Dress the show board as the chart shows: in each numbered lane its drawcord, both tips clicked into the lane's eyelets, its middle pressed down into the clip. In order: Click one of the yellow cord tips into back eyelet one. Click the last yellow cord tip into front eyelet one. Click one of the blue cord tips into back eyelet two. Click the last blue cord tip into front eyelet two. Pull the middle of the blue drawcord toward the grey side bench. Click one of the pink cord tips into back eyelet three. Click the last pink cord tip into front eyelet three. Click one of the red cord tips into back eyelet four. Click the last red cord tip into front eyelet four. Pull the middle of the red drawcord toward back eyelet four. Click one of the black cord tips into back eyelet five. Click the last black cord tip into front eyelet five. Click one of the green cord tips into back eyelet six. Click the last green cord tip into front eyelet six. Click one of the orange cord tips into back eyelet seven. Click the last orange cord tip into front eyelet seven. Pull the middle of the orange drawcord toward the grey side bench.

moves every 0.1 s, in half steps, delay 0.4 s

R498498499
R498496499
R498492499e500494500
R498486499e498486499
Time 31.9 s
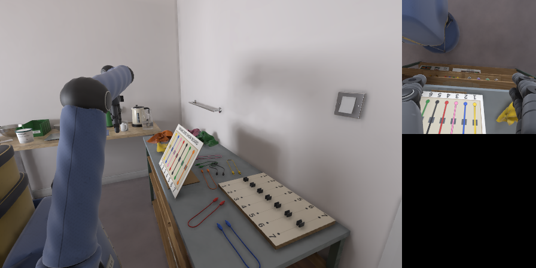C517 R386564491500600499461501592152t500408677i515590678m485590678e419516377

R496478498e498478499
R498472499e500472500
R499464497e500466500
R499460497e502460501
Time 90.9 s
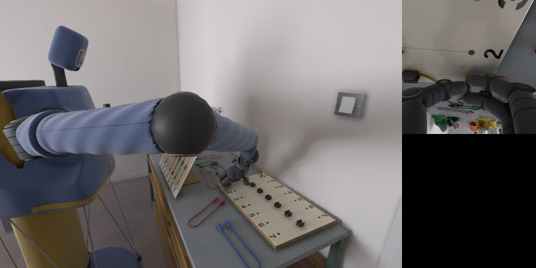C517 R533635461478581555408501462000t500485659i515507659m485500655e488522330

R492510500
R492506500t500500499i500504501m500508505
R492500500t500495500i500511501m500515505
R491494502t500491501i500514501m500522505
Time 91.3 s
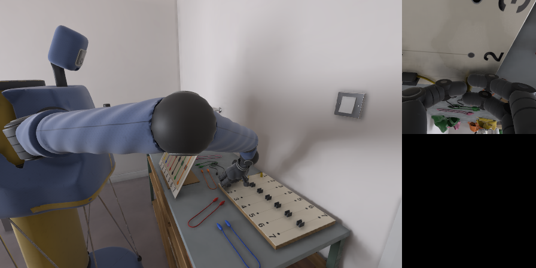C517 R533635461478581555408501462000t500485659i515507659m485500655e488522330

R493478503t500491502i500512501m500521505
R497464503496500499500t500496499m500517503
R511452507491496496500t500499499i500503500m500506501
R523454514483490492500m500501500
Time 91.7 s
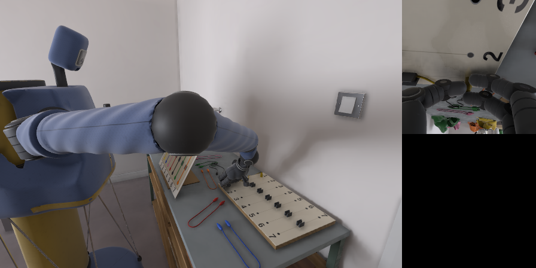C517 R533635461478581555408500462001t500483658i515511660m485503655e488522330

R538470521474486488500
R551484527465482483500
R562490531458478478500m500499500e536442661
R570490533453474474500e534466668
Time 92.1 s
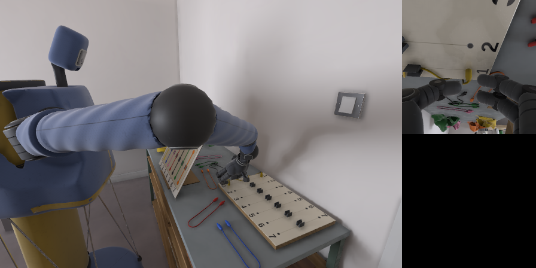C517 R533629461478582552408500461025t500476659i515523660m485524660e488517331

R562492531457476473500e524472660
R553492529463480475500
R539492519472486479500
R523496514481490485500
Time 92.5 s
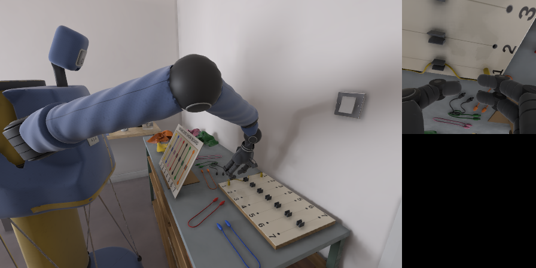C517 R544625466483594531414501450024t500476659i515523660m485523660e494504356

R513498507490494491500
hold
hold
hold
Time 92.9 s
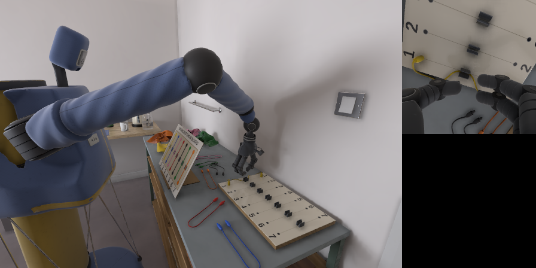C517 R556624470496600505422500438024t500476659i515523660m485523660e496497383

R498514500
R498532500
R499542498
R500540498
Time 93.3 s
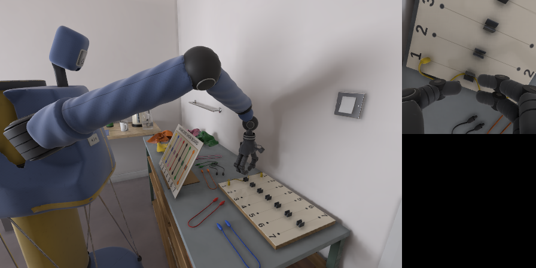C517 R558624471500600500424500435024t500476659i515523660m485523660e496496388

R500534500
R498526501
R498518501
R498514501
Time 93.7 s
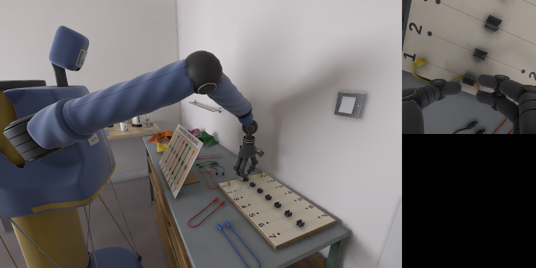C517 R558630471499600500424500435024t500476659i515523660m485523660e497499388

R498508501
hold
hold
hold
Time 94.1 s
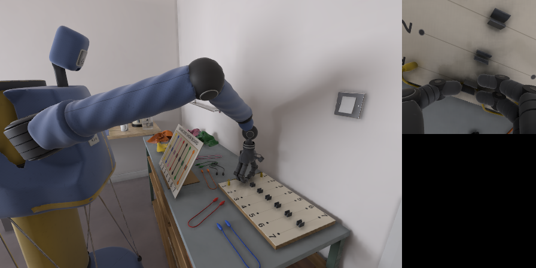C517 R558637470500600500424500435024t500476659i515523660m485523660e498503389

hold
R498482501t500501500i500499500m500499500
R498460501t500502499i500498499m500498499
R498434500t500502499
R494420499500506500500t500500501i500499500m500500501e484456498
R487418493500522500500t500499501m500500501e484460488
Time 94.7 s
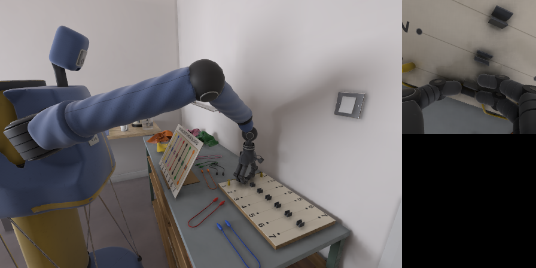C517 R558638470500600500424500435024t500476658i515523660m485523660e499504389

R477430486498538500500
R468456478500554500500
R463476473500564500500
R458490469500574502500
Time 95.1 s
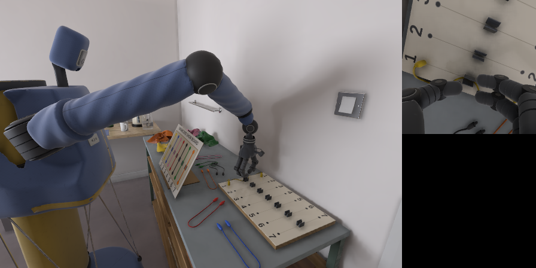C517 R558626470500600501423500437021t500478658i515521660m485521659e496497387

R455490467500582502500e500520447
R451490464500588502500e497518442
R449490463500590502500e497520442
R449492463500590502500e497524444
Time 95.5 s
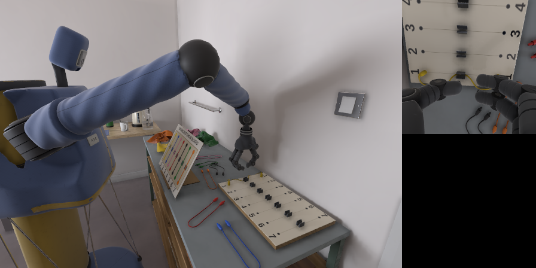C517 R552616465501600501405501469022t500477659i515521660m485521660e494494377

R449492463500590502500e495524445
R449492463500590502500e493522445
R449490463500590502500e492522447
R451490464500590500500e490520448
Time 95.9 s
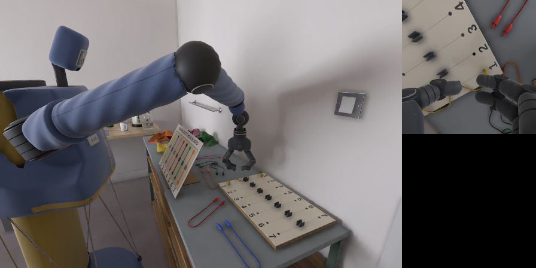C517 R543615458501600501405500530022t500477659i515521660m485521660e493497364

R451490464500590502500e487512452
R451490466500588502500e480484462
R451490466500586502500e478478464
R453490466500584500500e473470465
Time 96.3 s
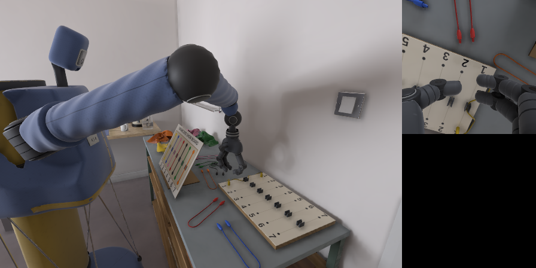C517 R532613450500600500443500582022t500477659i515521660m485521660e491500351

R453492466500584500500e474478463
R456490469500578502500e472468471
R461494472501570502500e476476472
R467504476500560502500e486498472
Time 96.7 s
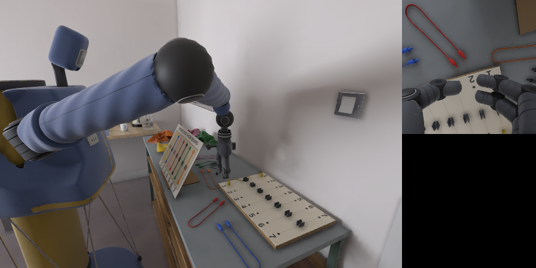C517 R522612442501600500504500600022t500477659i515521660m485521660e487498342

R472520481500550500500e496522472
R480530487500532500500e502528482
R491530494500516500500e506524491
R494520499
